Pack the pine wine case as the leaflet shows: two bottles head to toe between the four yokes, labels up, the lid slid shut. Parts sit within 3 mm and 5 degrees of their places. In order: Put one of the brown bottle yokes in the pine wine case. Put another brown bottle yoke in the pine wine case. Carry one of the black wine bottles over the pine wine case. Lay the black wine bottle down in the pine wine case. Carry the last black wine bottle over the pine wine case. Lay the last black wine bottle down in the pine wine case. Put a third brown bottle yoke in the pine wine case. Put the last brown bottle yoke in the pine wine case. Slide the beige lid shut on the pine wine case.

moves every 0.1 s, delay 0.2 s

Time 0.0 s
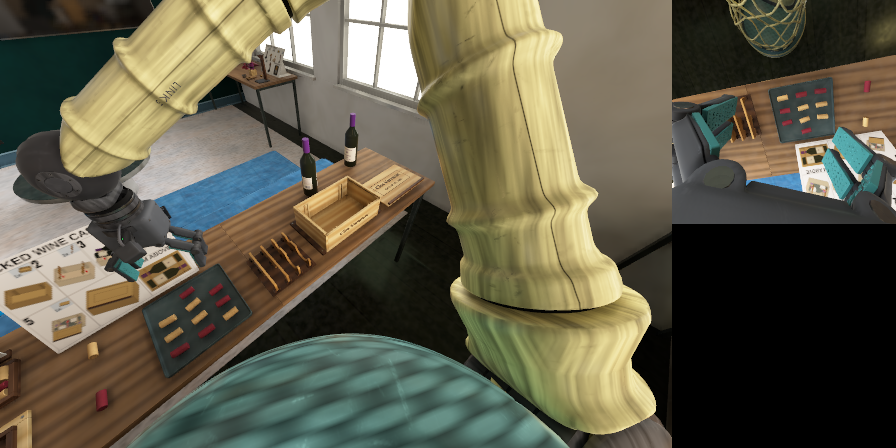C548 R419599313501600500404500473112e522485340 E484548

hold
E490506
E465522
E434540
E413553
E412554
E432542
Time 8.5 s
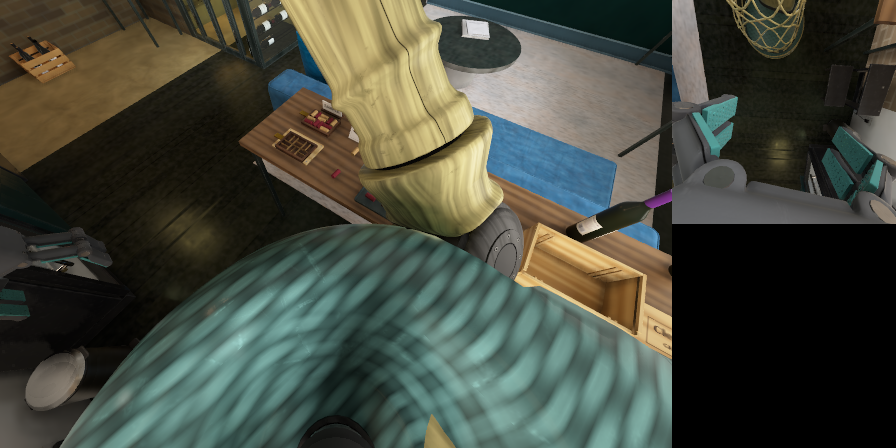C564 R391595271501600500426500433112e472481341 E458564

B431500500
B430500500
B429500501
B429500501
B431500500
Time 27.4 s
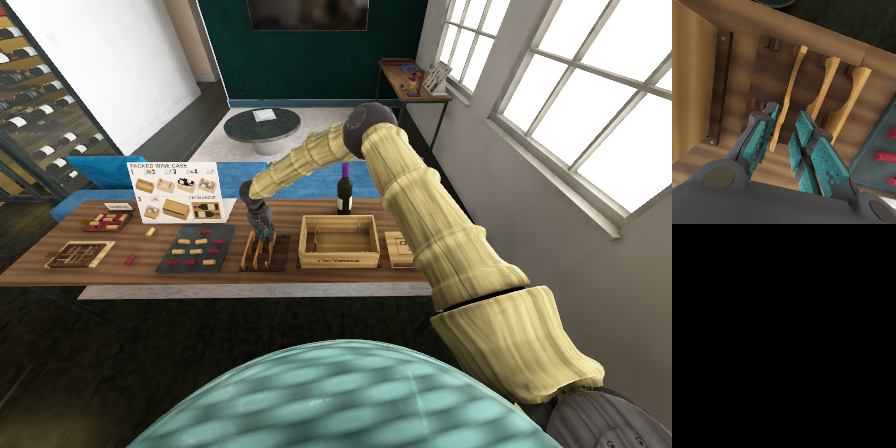C547 R428683405500600500400500498027e521556371 E490547

R500529499
R499526499e492519500
R499519500e493512499
R500513499
R501506500
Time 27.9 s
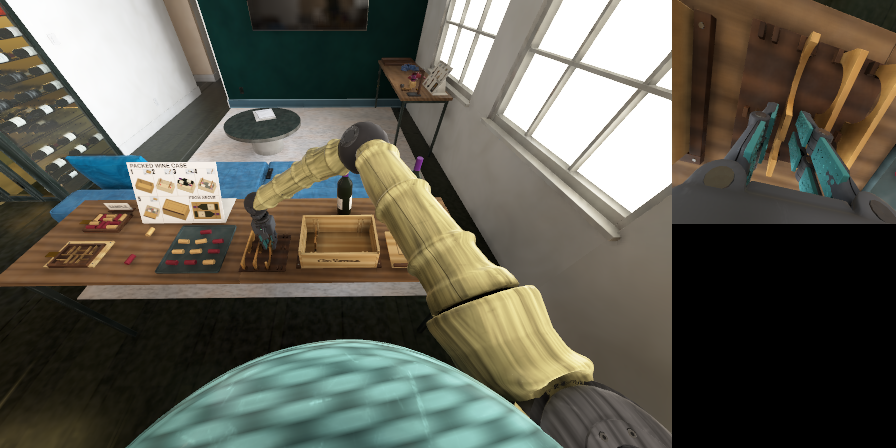C547 R428697405500600500400500498027e519565371 E490547

hold
hold
R500499499500500500473
hold
hold
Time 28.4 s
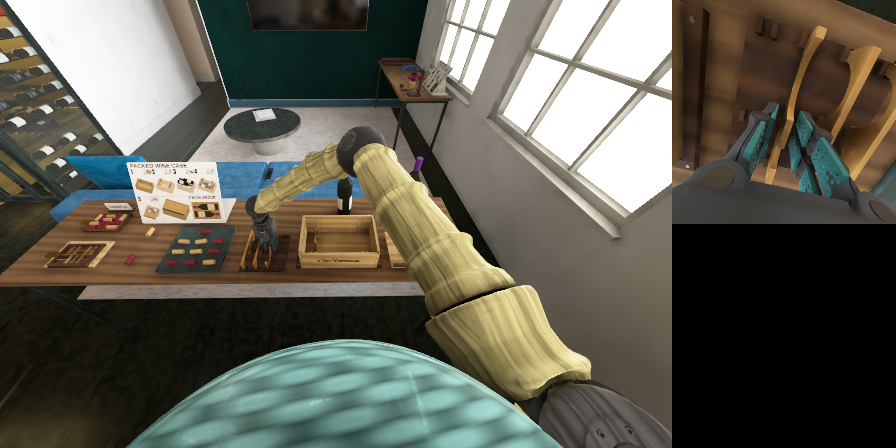C547 R429700405500600500400500498026e518568371 E490547

hold
hold
R500500500
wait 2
R500493500
R500485500
R500471500
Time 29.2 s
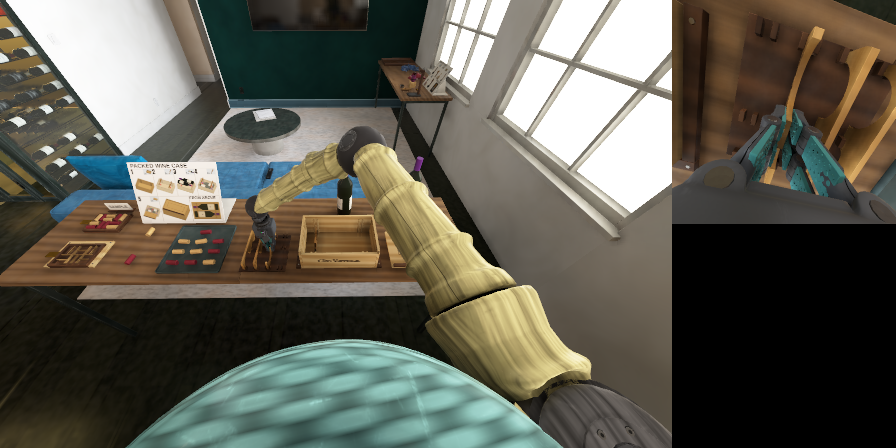C547 R429699405500600500400500499008e518568371 E490547

R502460499499503500500
R508450500500515500500e512457497
R518447500500528500500e515447494
R531452500499538500500e523447493
R542462500499545500500e527450492
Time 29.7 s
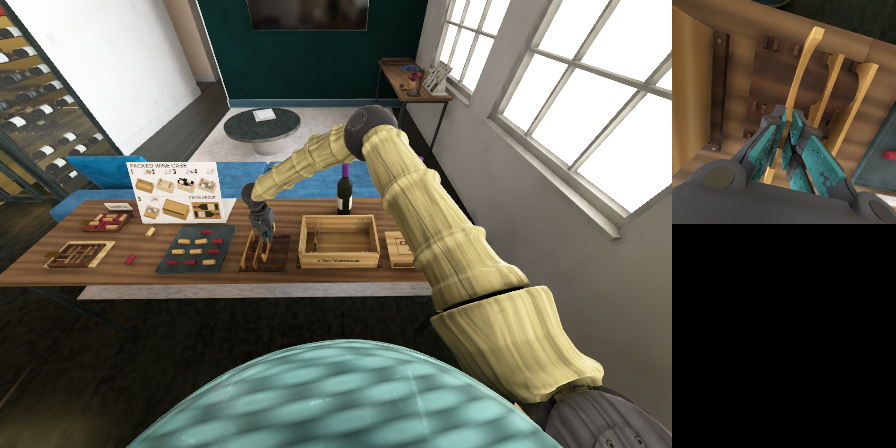C547 R430682405500600500400500509008e522554370 E490547

R550473501499548500500e528455491
R554481500499549500500e526459490
R556487500499550500500e524462488
R557492500499550500500e520465487
R558496500499550499500e516470487
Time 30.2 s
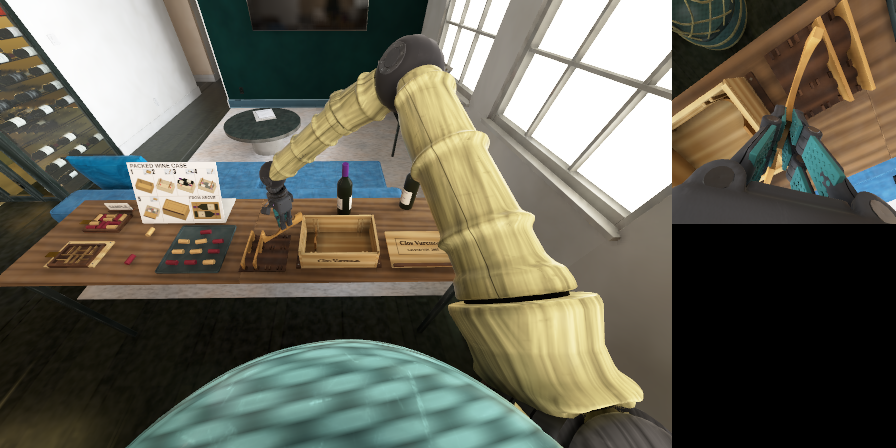C547 R453663405499600501439499579008e536527366 E490547

R559499501499550499500e514472487
R559501501500549500500e511476488
R558502501500549500500e509478488
R558502500500549499500
R556503500500549499500e518489494
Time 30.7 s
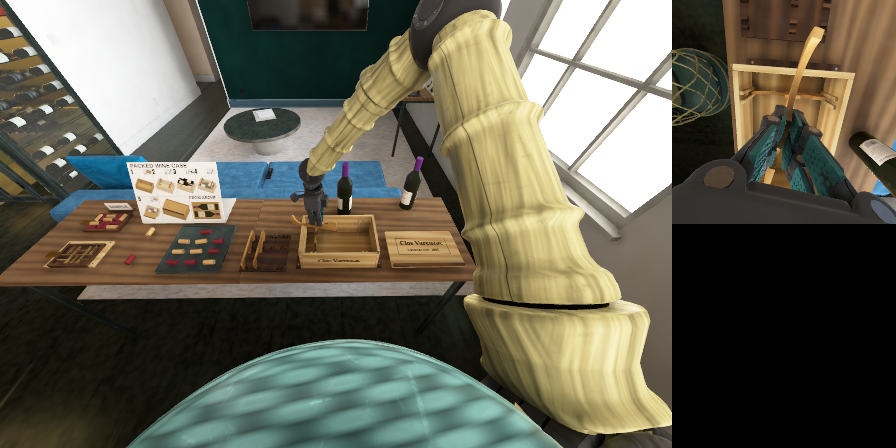C547 R485662406499600500530500595008e545510359 E490547

R555504500500548499500e537497500
R555506500499546500500e544502502
R550508501500538500500e535503501
R541510500500528500500e520502500
R527509500500518499500e507502500
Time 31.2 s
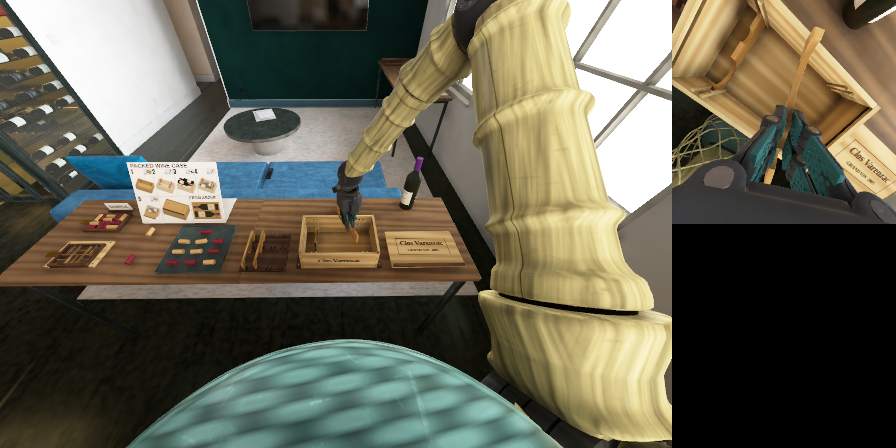C547 R517664406500600500594500533008e560505356 E490547

R515508500500511499500e505504502
R507505499500505499500e504503502
Re502501501
hold
R499499500
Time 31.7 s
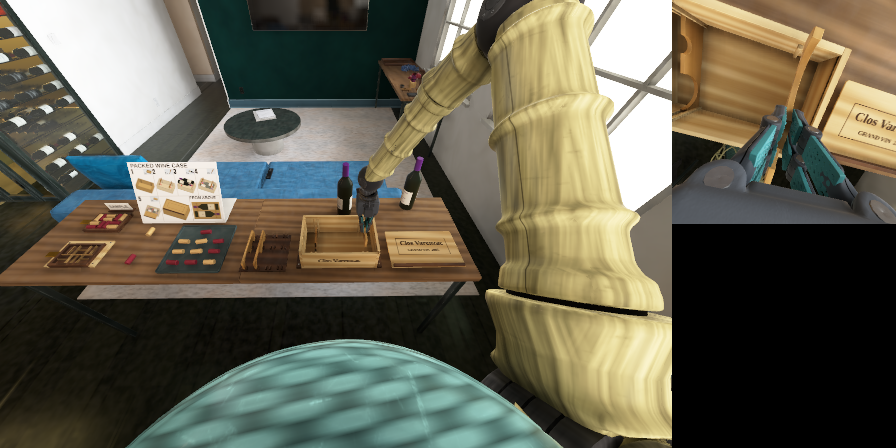C547 R531668406500600500600500501008e568507357 E490547

hold
R499500500
R499500500
hold
hold
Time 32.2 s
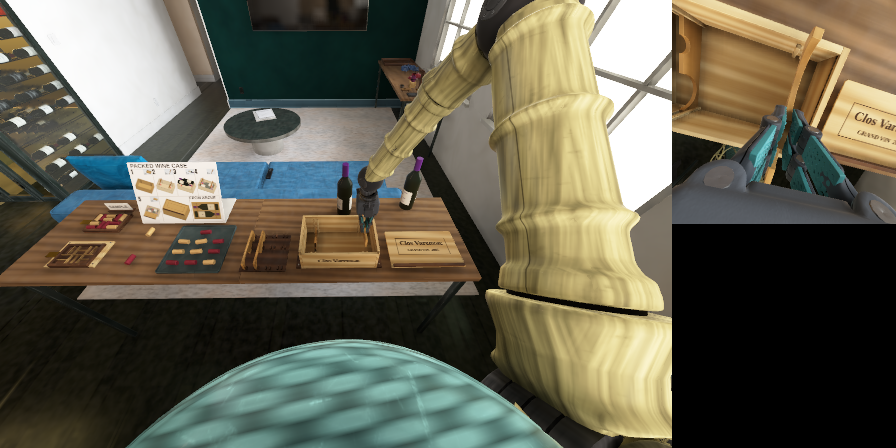C547 R531668406500600500600500501008e568507357 E490547

R500505500
R500511500500500501500
R500515500
R500515500
R500513500
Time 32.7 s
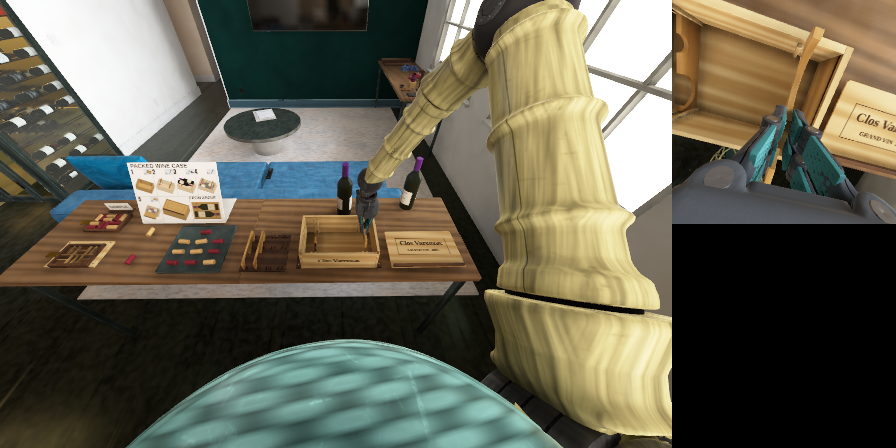C547 R531671407500600500600500501008e568509358 E490547

R500513499
R500517499
R499523499e489516509
R499530500
R499533500
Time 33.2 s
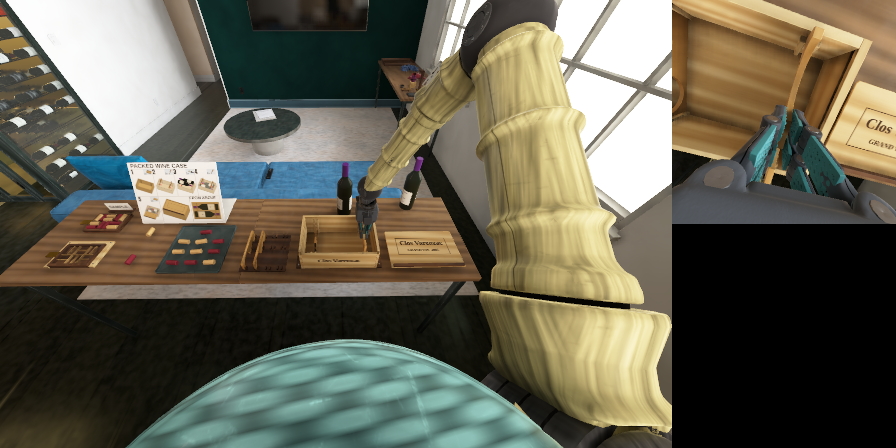C547 R531679407500600500600500501008e566516362 E490547

R499531499
R500526499
R500518500
R499512500
hold
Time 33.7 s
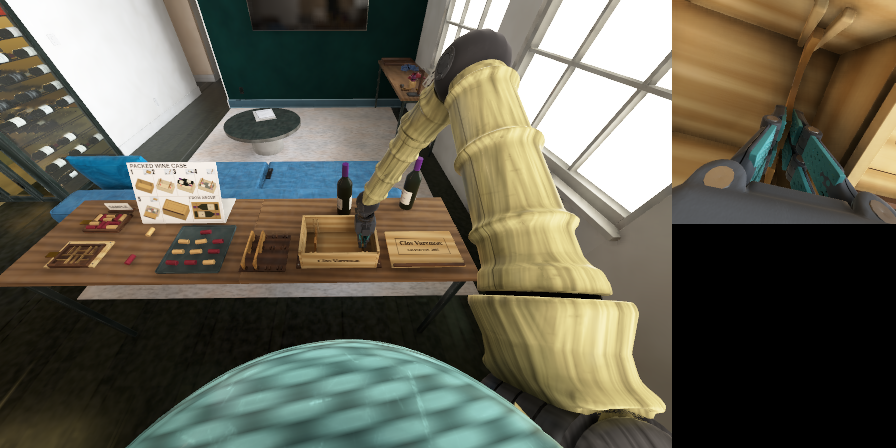C547 R531696406499600499600501501008e561528368 E490547

R499501499
hold
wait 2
R500500500500500500519
hold
hold
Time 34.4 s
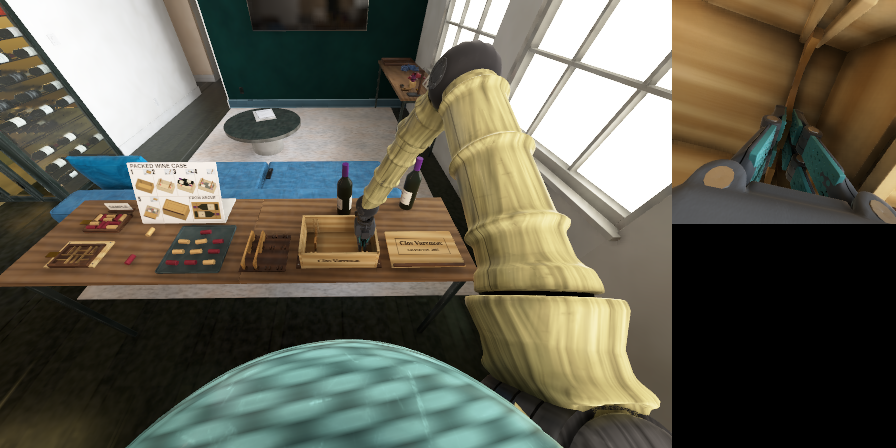C547 R531699406499600500600501501008e560531369 E490547

hold
hold
hold
R500492500
R500483500
R500468499e504474489
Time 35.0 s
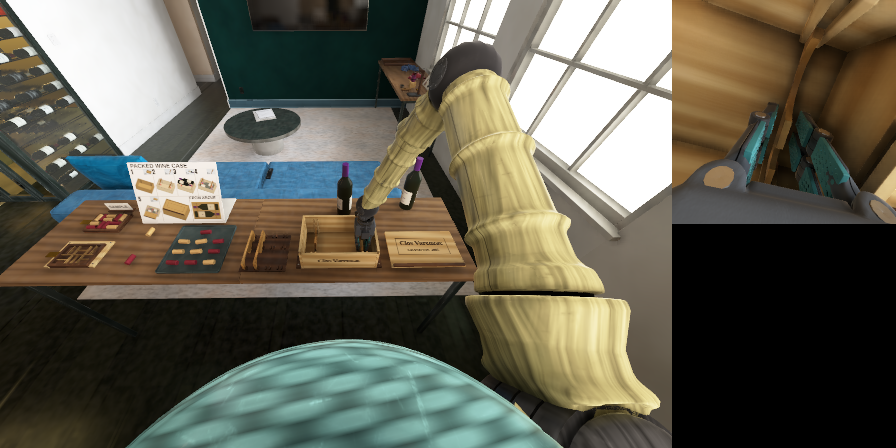C547 R531699406499600500600501501027e560531369 E490547

R498455499500499500500
R497445505500496500500
R496441511500490500533
R494443524500477500500e533478484
R490449535499464499500e537494491
